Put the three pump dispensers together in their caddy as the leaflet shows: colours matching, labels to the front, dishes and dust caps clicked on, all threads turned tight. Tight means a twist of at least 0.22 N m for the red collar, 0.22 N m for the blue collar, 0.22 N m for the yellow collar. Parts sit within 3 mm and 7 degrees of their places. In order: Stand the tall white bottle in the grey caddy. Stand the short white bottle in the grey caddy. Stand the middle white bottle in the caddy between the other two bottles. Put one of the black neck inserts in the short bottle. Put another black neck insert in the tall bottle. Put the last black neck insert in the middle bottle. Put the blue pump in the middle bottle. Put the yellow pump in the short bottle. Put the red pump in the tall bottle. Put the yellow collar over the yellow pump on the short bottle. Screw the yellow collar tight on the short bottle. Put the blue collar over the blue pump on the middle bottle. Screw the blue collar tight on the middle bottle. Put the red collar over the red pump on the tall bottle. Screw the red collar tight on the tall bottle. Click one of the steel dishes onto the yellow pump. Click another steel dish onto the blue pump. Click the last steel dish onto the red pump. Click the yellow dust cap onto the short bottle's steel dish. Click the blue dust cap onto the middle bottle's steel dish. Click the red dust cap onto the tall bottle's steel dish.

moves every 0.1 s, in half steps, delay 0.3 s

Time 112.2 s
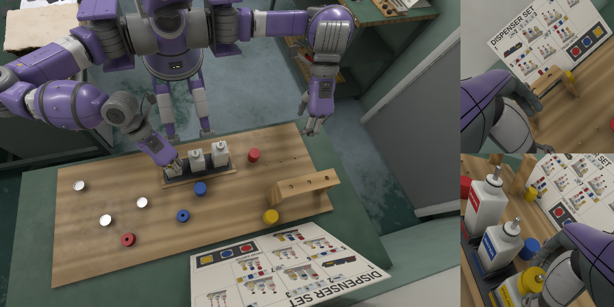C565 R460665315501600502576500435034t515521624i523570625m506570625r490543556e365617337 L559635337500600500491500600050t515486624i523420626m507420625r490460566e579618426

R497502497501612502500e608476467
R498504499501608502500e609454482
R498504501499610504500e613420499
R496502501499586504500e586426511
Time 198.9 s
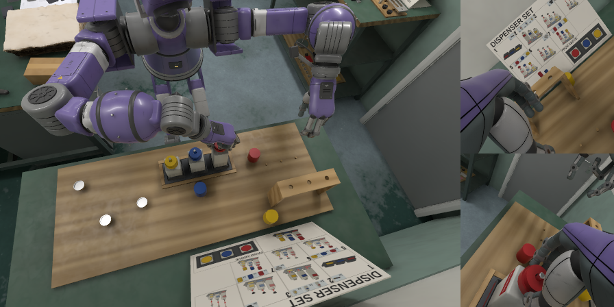C565 R498654326499600500599501510034t515523624i524572625m506571625r490541562e403615325 L559635336500600499493501600050t515486624i524421625m506421625r490460566e578616427

R502500501500602500500r500501498
R502500501498608499500
R502500501498614501500
R502500501499616502500r500501499
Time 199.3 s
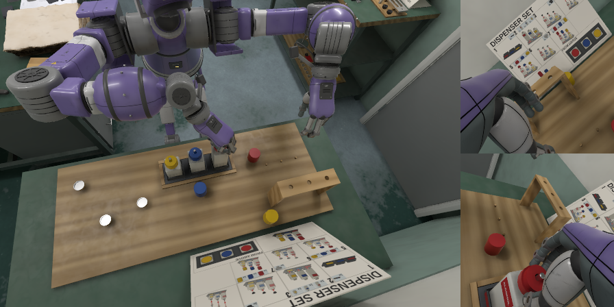C565 R498654326500600500583500444034t515523624i524572625m506571625r490541558e402605327 L559635336500600500492500600050t515486624i524421625m506421625r490460566e578616427

R502500501499616502500e608470531
R500502500499616502500e605472539
R500502500499620502500
R502500501499618502500
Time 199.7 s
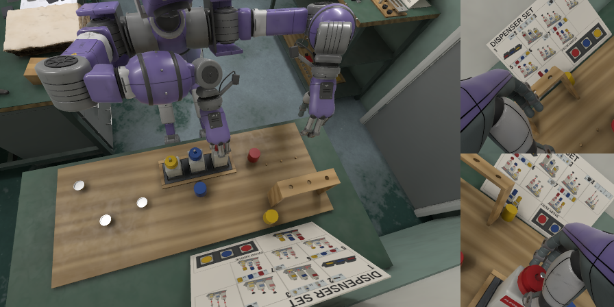C565 R498654326500600500519500402034t515523624i524572625m506571625r490542557e418598330 L559635336500600500492500600050t515486624i524421625m506421625r490460566e578616426

R501502502499606502500
R499502502499566502500t505528491i497484496r500501499
hold
hold
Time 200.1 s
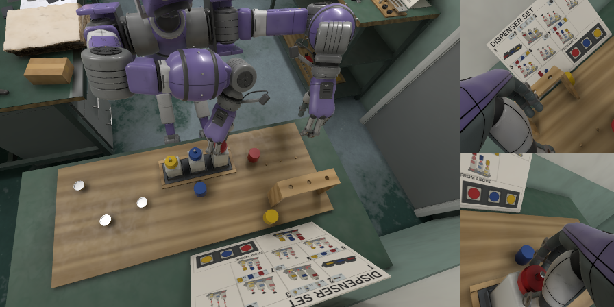C565 R499654326500600500441500419034t514523624i524572625m506571625r490542557e438596337 L559635336500600500492500600050t515486624i524421625m506421625r490460566e578616426

R500500500500500500500
Rt503520495i498489498m500490497
R500500500500498500500t501506499i500497499m500497499
R500500500500496500500t500499500i500501500m500501500
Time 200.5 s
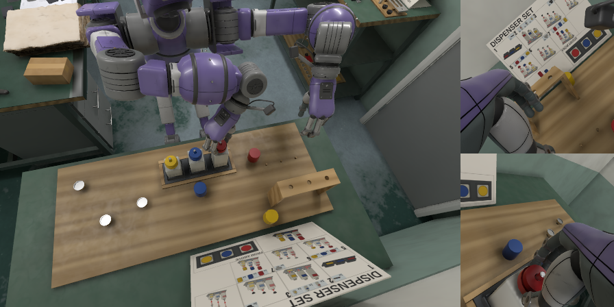C565 R498654326500600500426499433034t516523624i524572625m506571625r490543556e444599339 L559635336500600499493501600050t515486624i524421625m506421625r490460566e578616426

R500500500500496500500t500499500i500501500m500501500
R500500500500492500500t500499500i500502500m500502500
R500500500500482500500t500498500i500502500m500502500
R500500500500464500500t500495500i500505500m500505500r500499502
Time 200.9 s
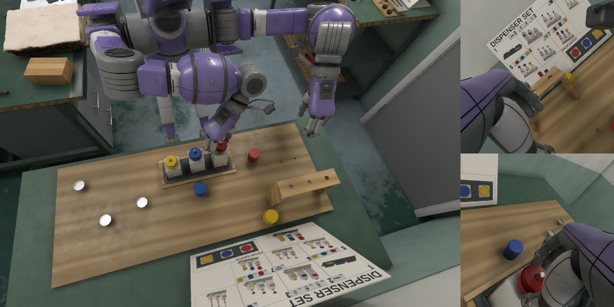C565 R498654326500600500427500431037t516521624i524573625m506572625r490543556e444598339 L559635336500600499493500600050t515486624i524421625m506421625r490460566e578616426

R500502500500434500500i500503500m500505500r500498506
R498500499500404500500t499498500i500501500m500502500r500497507
R498500499500390500500r500498506e411492470
R498500499502388501500r500499504
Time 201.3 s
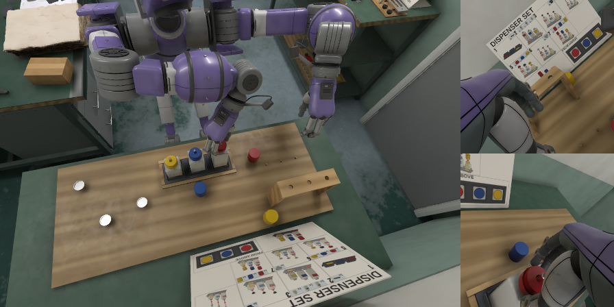C565 R498654326500600500437500423042t516518624i524576625m506575625r490543556e441598338 L559635336500600499493500600050t515486624i524421625m506421625r490460566e578616426

R500500500502388499500r500500503e398512472
R500500500502388499500
R498500499501386498500
R498500499501390498500e411544483
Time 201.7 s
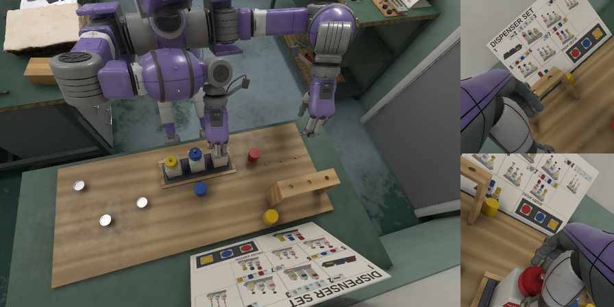C565 R498654326499600500514500401046t515516624i524577625m506577625r490540564e425597332 L559635336500600499493501600050t515486624i524421625m506421625r490460566e578616426

R499500498501392498500
R501498498502394499500
R501500498502398499500
R501500496502398499500
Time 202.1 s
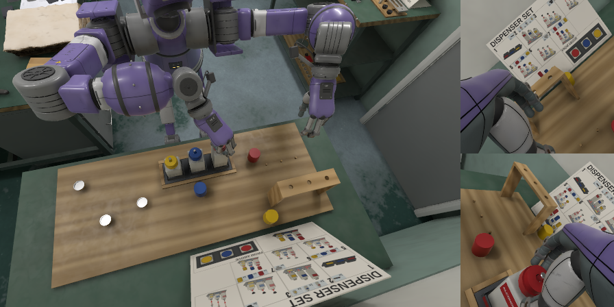C565 R498654326499600499581500441046t515516624i524577625m506577625r490540566e406603327 L559635336500600499493501600050t515486624i524421625m506421625r490460566e578616426

R501500496502398499500
R502500499502392499500
R502500501500386500500
R502502501500384500500
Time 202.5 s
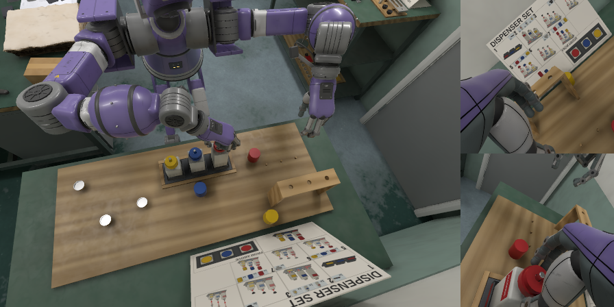C565 R498654326499600499600501500046t515516624i524577625m506577625r490540566e400614325 L559635336500600499493501600050t515486624i524421625m506421625r490460566e578616426

R502500501500386500500
R502502501500384500500e621494523
R502500501499412502500
R502500501499456502500
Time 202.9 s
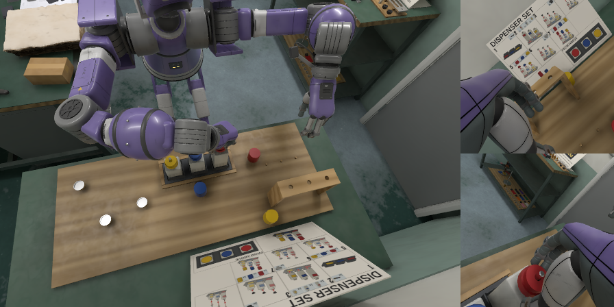C565 R498654326500600500572500570046t515516624i524577625m506577625r490540566e414624324 L559635336500600500492500600050t515486624i524421625m506421625r490460566e578616426

hold
R498500499
Rt500501500i500499500m500499500
R500500500499504502500t500506500i500494500m500494500
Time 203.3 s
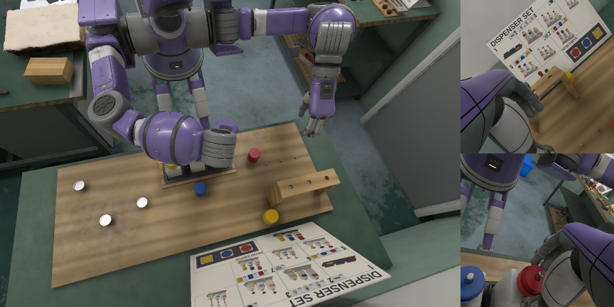C565 R499654326501600501519499598046t515516624i524577625m506577625r490540566e432623328 L559635336500600500493500600050t515486624i524421625m506421625r490460566e578616427

R500500500499512502500t500512500i500488500m500488500
R500500500500528500500t500512500i500488500m500488500
R498500499500546500500t501502499i499499499m500499499
R498502499500570500500t503514496i498497498m500496497r500500499e424504482
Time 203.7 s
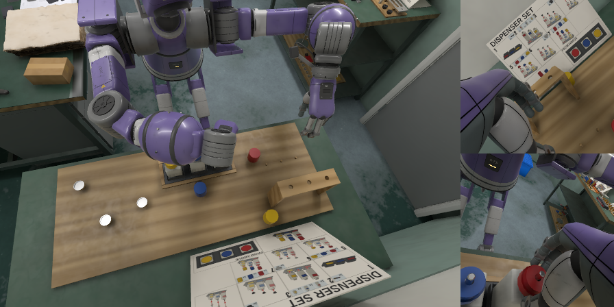C565 R498654326500600500521500598039t515520625i524573626m506573626r490540566e432623328 L559635336500600500493500600050t515486624i524421625m506421625r490460566e578616427

R499502498500594500500t504525493i498492497m500491495r500500497
R498500499498612499500t504529491i498487497m500487495e389488489
R498500501500616500500t503527492i498486497m500486495r500500497
R498500501501612498500t503527492i498485496m499485495r500500497e420460504
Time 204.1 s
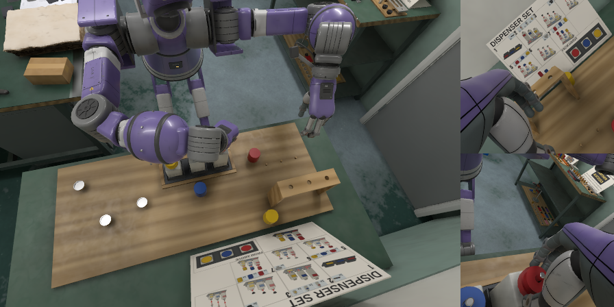C565 R498655326500600500556500583035t515522624i524572625m506572625r490540565e423624325 L559635336500600499493500600050t515486624i524421625m506421625r490460566e578616427

R500500500501606498500
R500500500501602498500r500500497
R499500502500600500500
R499500502498600499500i498486497m500487496r500501497
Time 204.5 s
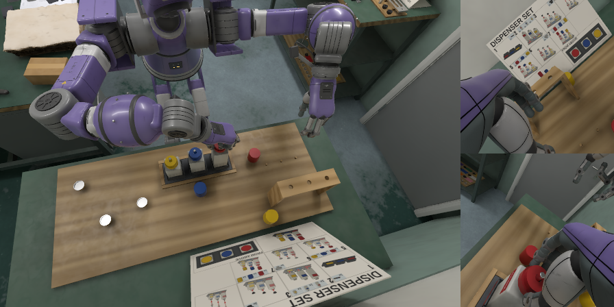C565 R498655326499600499599501517034t514522624i524571625m506571625r490540561e404619324 L559635336500600499493501600050t515486624i524421625m506421625r490460566e578616426

R500500500498606499500
R502502501500612500500
R502502501500616500500t504528491r500501499
R502502501500616500500e602466521
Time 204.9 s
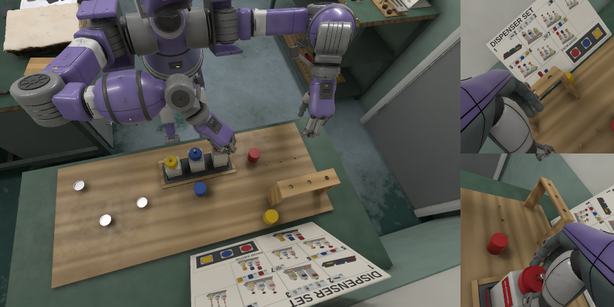C565 R498655326499600499586500448034t514522624i524571625m505571625r490541558e402608326 L559635336500600500493500600050t515486624i524421625m506421625r490460566e578616426

R500500500499618502500
R500502500499618502500i498485496r500501499e608484531
R500502500499616502500e601484538
R502502501499612502500
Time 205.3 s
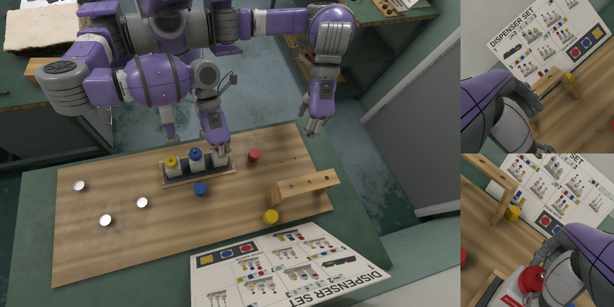C565 R498655326501600500521500402034t514523624i524571625m505571625r490542556e417600329 L559635336500600500493500600050t515486624i524421625m506421625r490460566e578616426

R501500502499572502500
R499502502499530502500
hold
hold
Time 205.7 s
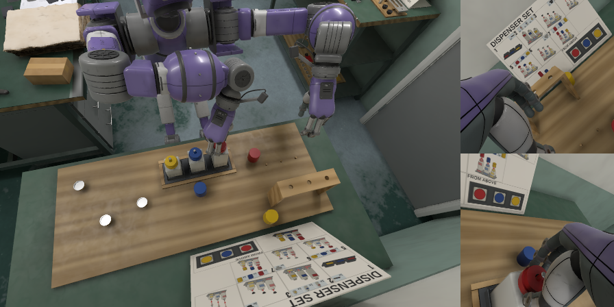C565 R498655326500600500447500415034t514523624i524571625m505571625r490543556e437598336 L559635336500600499492501600050t515486624i524421625m506421625r490460566e578616426

hold
R501500498500498500500t502520495i498489498m501490497
R501500498500496500500t501506499i500497499m500497499
R500500500500494500500t500499500i500501500m500501500
R500500500500492500500t500499500i500501500
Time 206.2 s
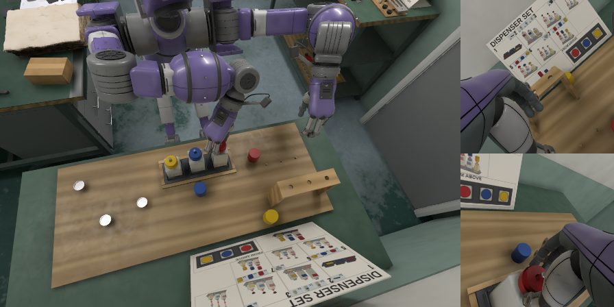C565 R498655326500600500442499418034t515523624i524571625m505571625r490543556e440598337 L559635336500600499493500600050t515486624i524421625m506421625r490460566e578616426

R500500500500484500500t500499500i500502500m500502500
R500500500500468500500t500499500i500502500m500502500
R500500500500436500500t500495500i500505500m500505500r500499502e450486485
R498500499500406500500i500504500m500504500r500499505
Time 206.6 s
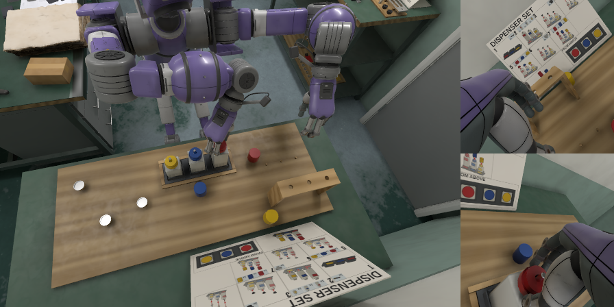C565 R498655326500600500445499416038t515520624i524573626m505573626r490543556e439598336 L559635336500600499493500600050t515486624i524421625m506421625r490460566e578616426

R498500501502392501500t500497500m501502500r500498507
R498502501502388499500t501500500r500498506e396516470
R500500500502386499500i499500500r500499505
R498500499501386498500t500501500
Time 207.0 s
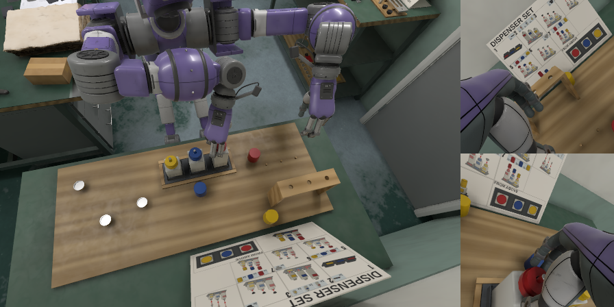C565 R498655326499600499484499401046t515516624i524577626m505577626r490542558e430596334 L559635336500600499493501600050t515486624i524421625m506421625r490460566e578616427

R499500498501386498500r500500502e409546482
R499500498502394499500
R501498498502394499500
R501500498502398499500
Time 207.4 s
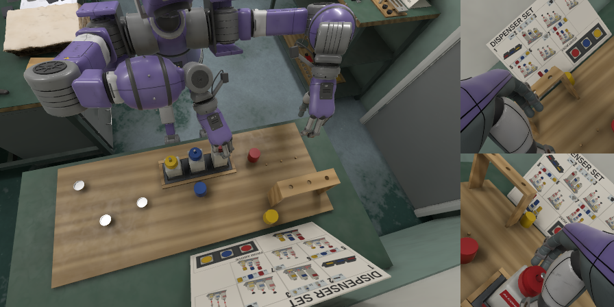C565 R498655326499600500552500414047t515516624i524578626m506577626r490540565e410602328 L559635336500600499493501600050t515486624i524421625m506421625r490460566e578616426

R503500497502402499500
R502500499502398499500
R502500499502396499500
R501500498501390498500
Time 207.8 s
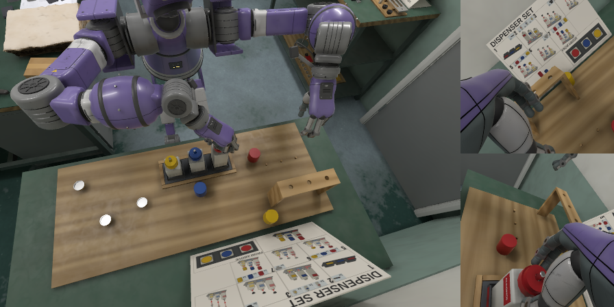C565 R498655326499600499598501481046t515516624i523578626m506577626r490540566e400612326 L559635336500600499493501600050t515486624i524421625m506421625r490460566e578616427

R500500500500386500500
R502500501500386500500
R502500501500388500500e617490519
R501502502499386502500e618468532
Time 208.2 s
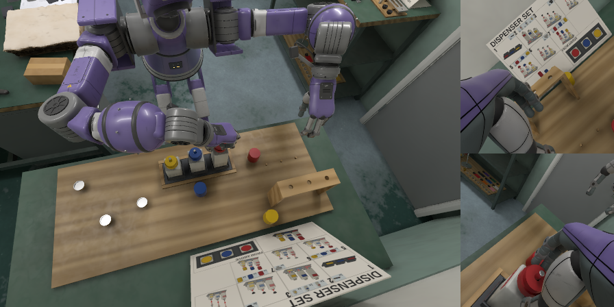C565 R498655326500600500585500553046t515516624i523578626m506577626r490540566e409623324 L559635336500600500493500600050t515486624i524421625m506421625r490460566e578616426

R501500502498408501500e594460534
R501498502498448501500
hold
R499502498499498502500
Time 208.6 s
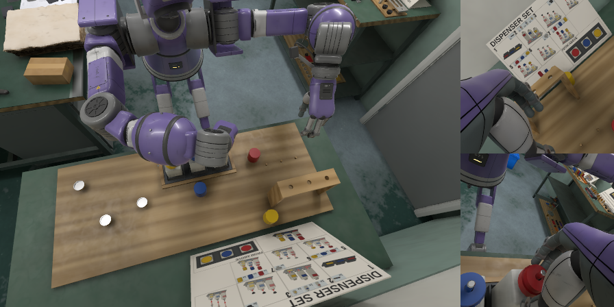C565 R498655326501600501531499595046t515516624i523578626m506577626r490540566e431622327 L559635336500600500492500600050t515486624i524421625m506421625r490460566e578616426

R501500498499500502500
hold
hold
R498500499500508500500t500505500i500495500m500494500
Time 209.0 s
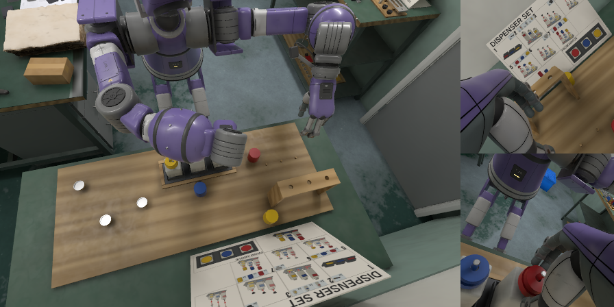C565 R498655326500600500499500600046t515516624i523578626m506577626r490540566e438619330 L559635336500600500493500600050t515486624i524421625m506421625r490460566e578616427

R498500499500518500500t500510500i500489500m500489500
R498500499500536500500t500512500i500488500m500487500
R500500500500552500500t501500500i500493500m500498499e441498481
R499502498500578500500t502511497i499497498m500495497r500500499
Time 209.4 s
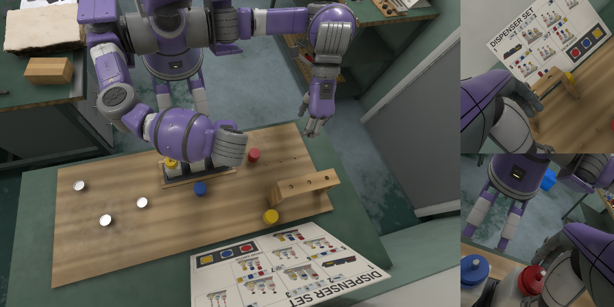C565 R498655326500600500500500600044t515517624i523576626m506576626r490540566e438619330 L559635336500600499493500600050t515486624i524421625m506421625r490460566e578616427

R499502498500602500500t504524493i499493497m499491495r500500497
R498500499500614500500t504531490i498489496m499487495e380490484
R498500501501614498500t504528492i498487497m499486495r500500497
R498500501501614498500t503528492i498486497m500484495r500500497e407456504
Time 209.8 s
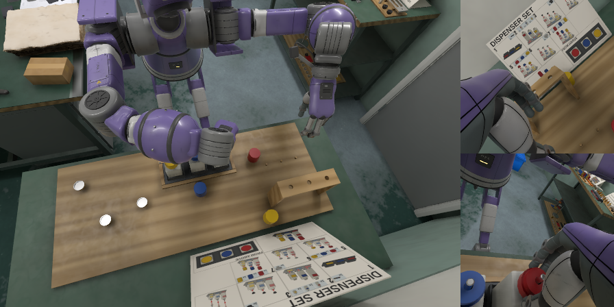C565 R498655326500600500527500596037t514518625i524569626m507571626r490540566e427619326 L559635336500600499493500600050t515486624i524421625m506421625r490460566e578616426

R500500500501608498500r500500497
R500500500501602498500m500485495r500500497e453414524
R499500502499596498500
R498500501498594499500r500501497
